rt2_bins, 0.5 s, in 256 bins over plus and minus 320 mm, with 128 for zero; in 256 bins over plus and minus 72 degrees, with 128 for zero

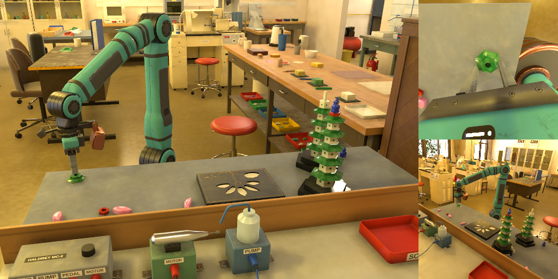R 472 -243 48, 0 0 -100, -93 -38 0, 44. Camera 1660 185 619, -93 3 -37, 4 100 0

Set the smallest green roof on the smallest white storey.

0 128 129 125 128 128 128 152
